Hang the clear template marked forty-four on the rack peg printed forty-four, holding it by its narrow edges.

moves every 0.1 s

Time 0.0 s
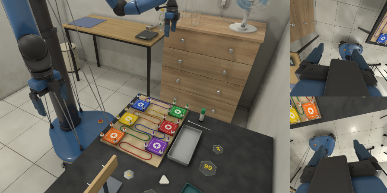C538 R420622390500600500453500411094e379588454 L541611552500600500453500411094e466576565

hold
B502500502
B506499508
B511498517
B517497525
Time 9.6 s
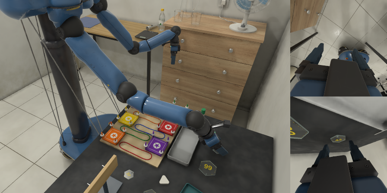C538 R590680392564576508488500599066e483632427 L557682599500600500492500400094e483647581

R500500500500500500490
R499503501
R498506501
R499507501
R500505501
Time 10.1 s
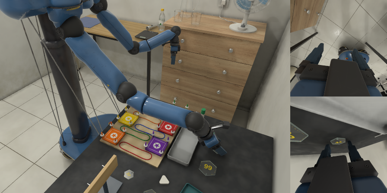C538 R590682392564576508488500599056e483632427 L557682599500600500492500400094e483647581

R500503500
R499502500
hold
hold
R499502500500500501460
R499502500500500501460
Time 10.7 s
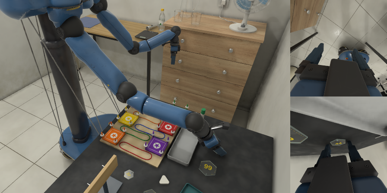C538 R590683392564577508488500599056e483632427 L557682599500600500492500400094e483647581

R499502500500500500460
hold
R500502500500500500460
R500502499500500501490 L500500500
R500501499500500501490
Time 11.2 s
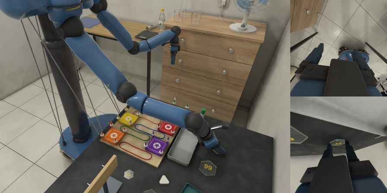C538 R590683392564577508488500599043e483632427 L556682599500600500492500400094e482647581

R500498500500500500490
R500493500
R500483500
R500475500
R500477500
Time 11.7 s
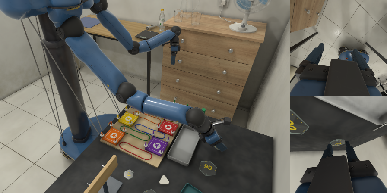C538 R589676392564577507488500599043e482633427 L557682599500600500492500400094e482647581

R500484500
R500492500
hold
hold
R496492501495496497500
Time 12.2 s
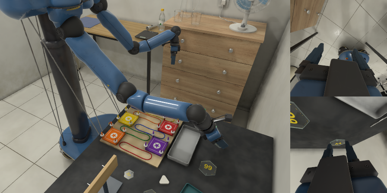C538 R590672392564577508488500599043e483632427 L557682599500600500492500400094e482647581

R491484501489490494500
R480479500483485491500
R469476500478482489500
R459478499475481490500
R454482497474482493500
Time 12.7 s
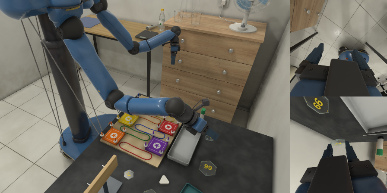C538 R576661392574567502465537586043e468646432 L557682599500600500492500400094e482647581

R452486496475483495500
R452489495476484497500
R451491494476486498500
R450493494477487499500
R450494493477488501500
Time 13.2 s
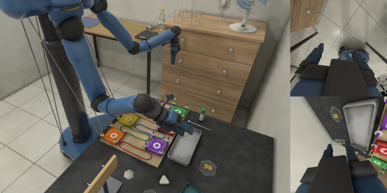C538 R546654389579561493447574542043e449657439 L557682599500600500492500400094e482647581

R449495492477489502500
R449496492478490503500
R450497491479490504500
R450498490479491505500
R449498490479491506500
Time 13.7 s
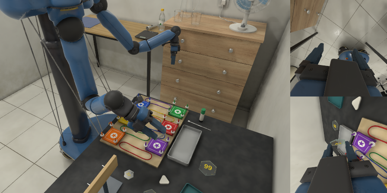C538 R518652384577561482438578498043e434662447 L557682599500600500492500400094e482647581

R449499490480492507500
R449500488480493508500
R449500487480493510500
R449500487481493511500
R449501487482493511500
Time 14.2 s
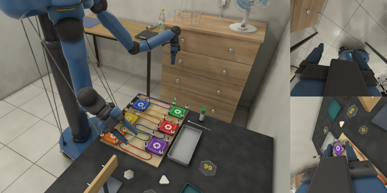C538 R492652378571563470430562464043e426663454 L557682599500600500492500400094e482647581

R449501486482492512500
R449502484483492513500
R449502482483491514500
R450503480483488516500
R453505477484486517500
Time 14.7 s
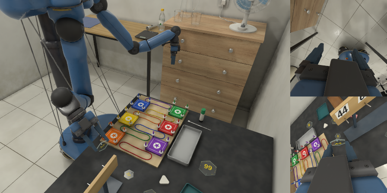C538 R462653368561569460430522432042e424663454 L557682599500600500492500400094e482647581

R462507473485481516500
R475508471487478515500
R494508474493482511500
R511507480499488505500
R515504487
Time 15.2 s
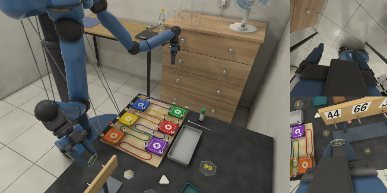C538 R456657355559574468453500412042e422661439 L557682599500600500492500400094e482647581

R512501493500499500500
R506500497
R501500499500500500500
hold
hold
